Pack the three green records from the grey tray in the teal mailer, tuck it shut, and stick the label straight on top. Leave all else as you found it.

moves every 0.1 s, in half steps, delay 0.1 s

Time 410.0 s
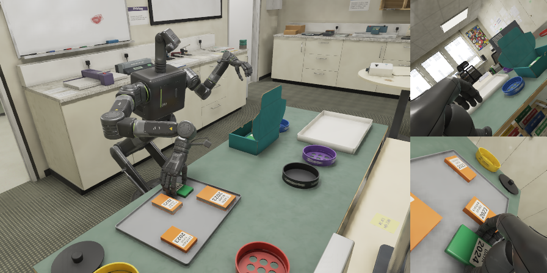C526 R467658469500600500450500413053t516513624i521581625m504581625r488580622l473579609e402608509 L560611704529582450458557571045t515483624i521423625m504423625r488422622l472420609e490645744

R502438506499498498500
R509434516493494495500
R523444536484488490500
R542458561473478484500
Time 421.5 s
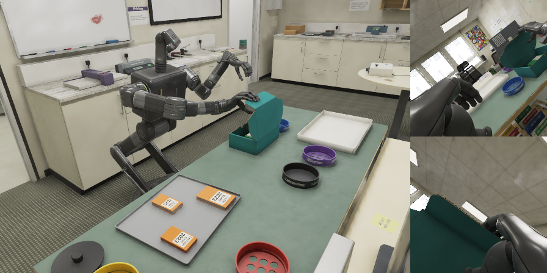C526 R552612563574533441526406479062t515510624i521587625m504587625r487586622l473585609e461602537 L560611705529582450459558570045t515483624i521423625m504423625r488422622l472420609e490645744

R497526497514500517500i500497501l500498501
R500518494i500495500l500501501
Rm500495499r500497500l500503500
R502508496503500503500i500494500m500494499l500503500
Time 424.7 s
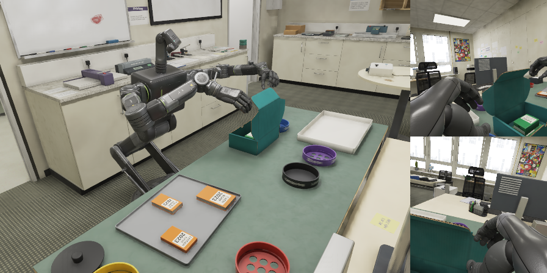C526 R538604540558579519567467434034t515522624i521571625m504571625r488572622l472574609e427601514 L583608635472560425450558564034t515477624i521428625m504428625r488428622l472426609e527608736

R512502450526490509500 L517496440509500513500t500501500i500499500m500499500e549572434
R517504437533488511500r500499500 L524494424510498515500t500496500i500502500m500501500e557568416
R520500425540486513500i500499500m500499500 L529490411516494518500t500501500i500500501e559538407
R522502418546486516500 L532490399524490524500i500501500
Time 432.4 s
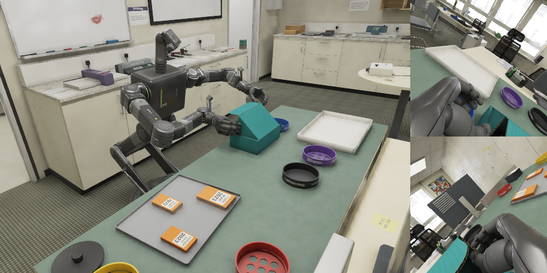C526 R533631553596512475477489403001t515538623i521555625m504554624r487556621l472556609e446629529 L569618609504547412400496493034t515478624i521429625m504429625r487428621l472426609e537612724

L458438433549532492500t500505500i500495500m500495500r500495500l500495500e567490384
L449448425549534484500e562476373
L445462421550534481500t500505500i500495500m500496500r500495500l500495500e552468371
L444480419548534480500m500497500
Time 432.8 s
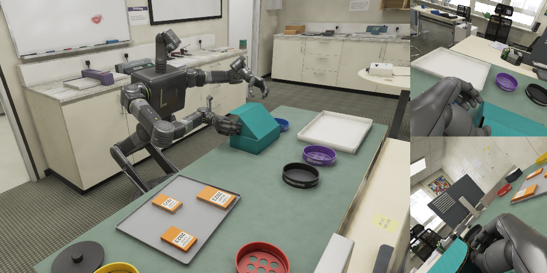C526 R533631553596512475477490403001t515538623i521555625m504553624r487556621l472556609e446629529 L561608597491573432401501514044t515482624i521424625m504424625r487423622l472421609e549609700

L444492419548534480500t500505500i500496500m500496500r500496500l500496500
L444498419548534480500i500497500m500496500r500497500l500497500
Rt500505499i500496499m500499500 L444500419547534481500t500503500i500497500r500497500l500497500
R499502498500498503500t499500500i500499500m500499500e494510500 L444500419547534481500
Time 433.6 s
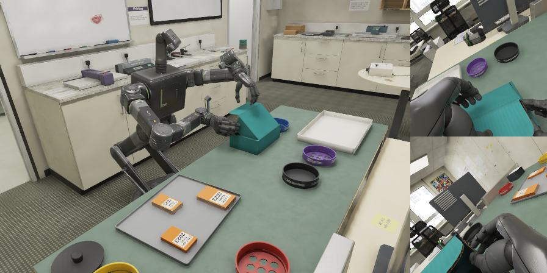C526 R528633555597514482483489402006t515535624i521557625m504555625r487557621l472557609e439635527 L540609568497600495420501559055t515488624i521418625m504418625r487417621l472415609e547591652

R435478453504456520500t500496500i500505500m500506500r500505500l500506500e345508433 L487530490
R467458449495450525500t500488501i500512501m500513501r500510500l498512500e360468438 L494520500
R503444455488448526500t500493501i500507501m500508501r500506501l500508500 Lt501498500
R530436461480448525500t500491500i500508500m500509500r500508501l501509500 Lt502498500
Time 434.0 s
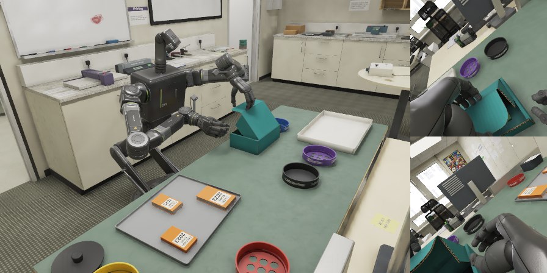C526 R518629549597525506509490401013t515532624i521561625m504560624r487561621l472563609e417635517 L537613566500600500422500563057t514491624i521418625m504420624r487417621l472415609e547593650

R544444465477448525500t500497500i500503500m500503500r500503501l501503500 Lt502497500m500497501
R549462465475448527500t500492500i500508500m500508500r500508500l501508500
R549486465475448527500t500497500i500503500m500503500r500503500l500503500e488414484 Lt501497501m500495502
R549512468474448525500t500492500i500507500m500507500r500508500l500507500e505420490 Lm501494502
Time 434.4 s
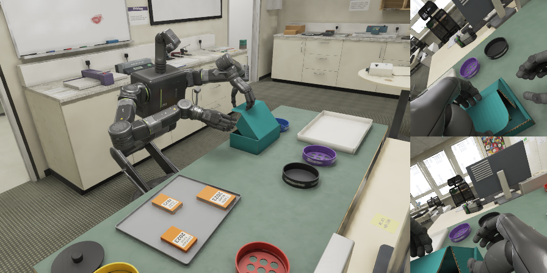C526 R526620543580547536549481415032t515523624i521570626m503570625r487570622l472573609e407614510 L537613566500600500422500563055t515489624i521418625m504421624r487417621l472415609e547593650

R545526469477452522500t500496500i500503500m501503500r500503500l500503500e517424496
R540530473480460520500t500491500i499508500m501508500r500508500l500508500e530428501 Lm501493501
R536526477483466517500t500488500i499511500m500511500r500511500l500510500e539432506 Lt499501499m500494501
R534524481482470516500t501497500i500503500m500503500r500503500l500503500e546446511
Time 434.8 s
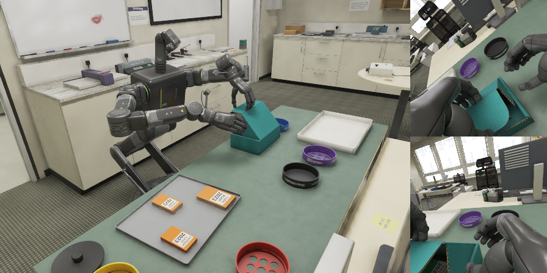C526 R534626537558564550576480438046t514516624i521577626m504577625r487577622l472580609e411600510 L537613566501600500422500563054t516487625i521418625m505419625r487417621l472415609e547593650

R533522480483470514500t501495500i500505500m500505500r500505500l500504500e549480511
R533520483483470514500t500492500i500508500m500508500r500508500l500507499e552520511 Lt500501500
R533524483483468517500t500498500i500502500m500503500r500503500l500503500e560546514
R540530482480462520500t500495500i500505500m500505500r500505500l501502500 Lm499494501
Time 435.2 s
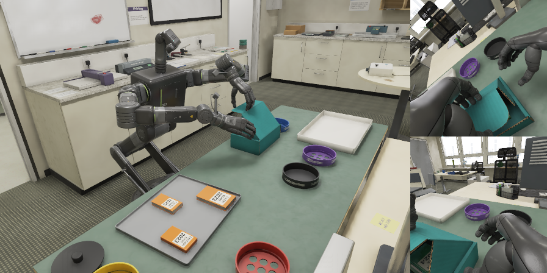C526 R539631533540575553589483457064t515507625i521586626m504586625r487587622l472589609e422601512 L537613566501600500422500563055t515488624i521418625m505418625r487417621l472415609e547593650

R544536483479456521500t500496500i500504500m500504500r500504500l501503499
R541542496480460517500i500506500m500505500l500503499
R535544510485470513500l500504499
R524544522
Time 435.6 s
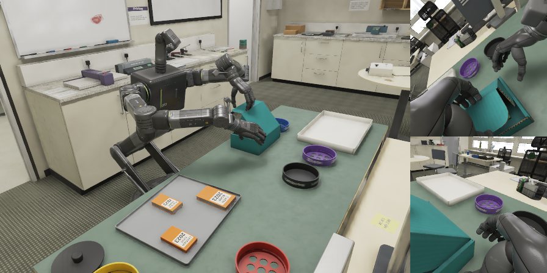C526 R547640531516585551598492484073t515503625i521591626m504590625r487591622l473591608e439607519 L537613566500600500422500563056t515489624i521418625m504418625r487417621l472415609e547593650

R513542531496494501500
R500530531
R492516528
R492504515500502500500 Lm499494501
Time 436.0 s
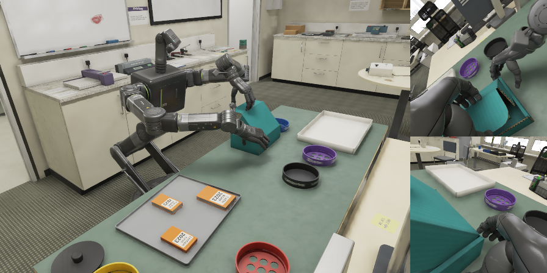C526 R549647536512586549599493489074t515502625i521591626m504591625r487591622l473593608e441609520 L537613566500600500422500563056t515489624i521418625m504418625r487417621l472415609e547593650

R495500510
Ri501497500 L503502503
Ri501496500
Ri501495500 Lm500493501
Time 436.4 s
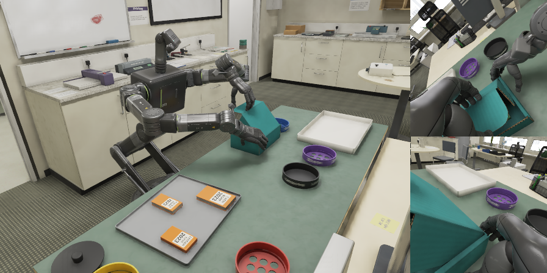C526 R548648537512586549599493488075t515502625i520594625m504591625r487591622l473593608e440609520 L537613566500600500422500563056t515489624i521418625m504418625r487417621l472415609e547593650

R503498503 L507498502
R508498503500496500500i502495501 L516492497
R511498504i502495501 L516494497497496497500
Ri502496501 L511502501491496489500
L501512507484496482500m500498500
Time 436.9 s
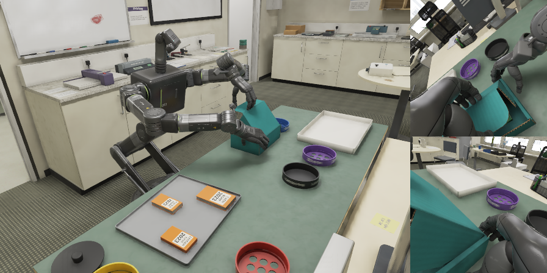C526 R550648537512586549599493489074t515502625i521590625m504591625r487591622l473593608e442610521 L539612565502600499422502562059t515489624i521418625m504413626r487417621l472415609e547593650

Ri500498500 L489520515478498474500t499499500m500505499e510514531
L483528514478500471500
L488532510481500474500t499496500i500502500m500500499r500503500l500503500
Ri500499500 L497536503486500481500t500492500i500504500m500498500
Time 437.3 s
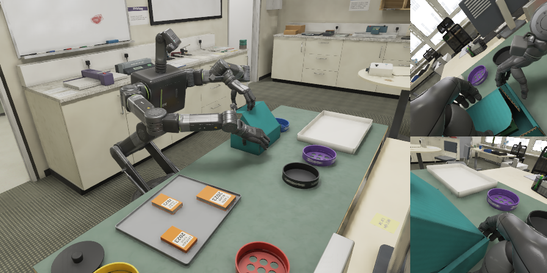C526 R550648537512586549599493489073t515502625i521590625m504591625r487591622l473593608e442610521 L538616566519597486423524560057t515489624i521418625m504416625r487417621l472415609e549596655

Ri500499500 L506540498488500486500m500498500
L512542492491500489500t500490499i500505500m500501500r500501500l500502500
Ri500499500 L516542488493500492500t501487499
Ri500499500 L519542486495500491500i500506500r500501500
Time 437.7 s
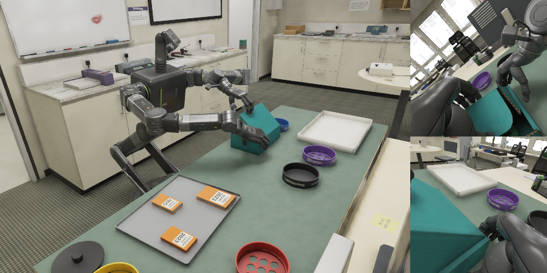C526 R550648538512586549599493489074t515502625i521590625m504591625r487591622l473593608e442610522 L540623565528593478426536557061t515492624i521418625m504415625r487419621l472419609e549601657

L519542489494500490500t501484499m500501500r500501500
L513538494488500484500t500492500r500501500
Ri500500501 L500540503483500477500
L489538509483500480500e501530507
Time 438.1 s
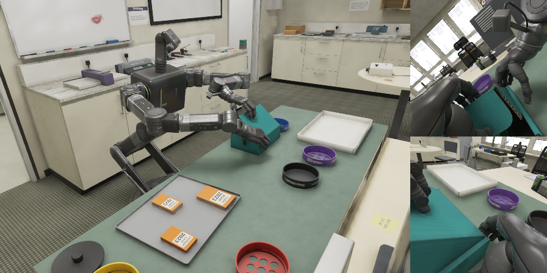C526 R550648537512586549599493489074t515502625i521590625m504591625r487591622l473593608e442610522 L543630563537589472430546555051t516484624i521420625m504416625r487420621l472419609e550607658

L485534513
Ri501500500 L486524512504500505500
R498498501 L489514509516498518500
R494482490i500500499 L492506507521498527500
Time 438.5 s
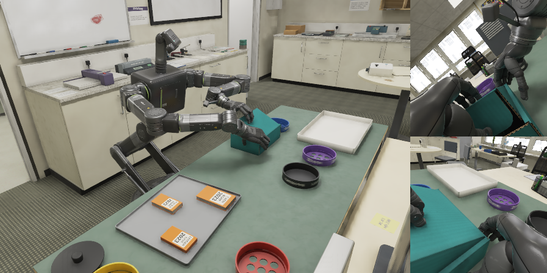C526 R550648537512586549599493489074t515502625i521591626m504591625r487591622l473593608e442610521 L540635565540586468432551553053t515485625i521419625m504416625r487420622l472419609e550609658

R487456466e496476495 L492504507525500532500t500496499i500507500r500501500
R477436446496502498500t500501500i500502500 L491506508525500532500t500499500i500503500
R469436440493506495500i499500500 L489508509525500532500t500503500i500499500r500499500e499486493
R462452440485516489500i500499500r500498500l500497501 L487512509522500529500r500499500
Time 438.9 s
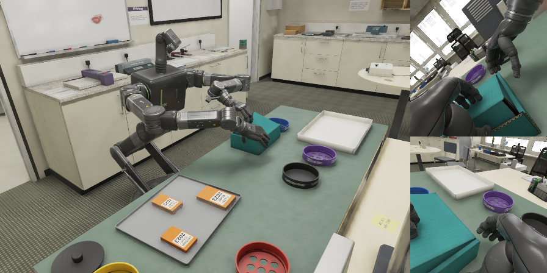C526 R548641531512587548599492489074t515502625i521591625m504591625r487591622l473593608e441606520 L539637567524595481425531558049t515481624i521419626m504416625r487420622l472419609e550608657

R456470440476530481500t500504500i500495500m500498500 L487516509519500526500t500504500i500499500m500499500r500498500l500499500
R452486444469538476500t500502500i500499500r500499500l500496501 L488518508514500519500t500504500i500499500m500499500r500497500l500497500
R450490448467538473500t500504500i500496500m500495500r500496500 L494516505508500512500
R451492450468536475500i500498500m500499500r500494500l500496500e419462480 L498504504
